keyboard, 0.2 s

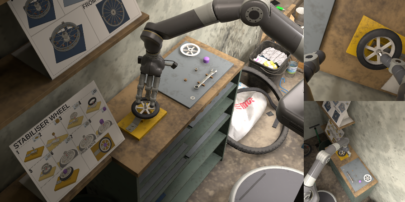R 4 1287 1305, -1 100 -1, -27 -1 -96, 108, tips 0 -69 176, 30 122 160, 0 62 178, -30 124 157. Camera 1424, 0 73 69, 100 0 0

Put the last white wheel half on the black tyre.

> d22 f1 w43 e1 x16 thumb 0 5 0 middle 0 -7 0
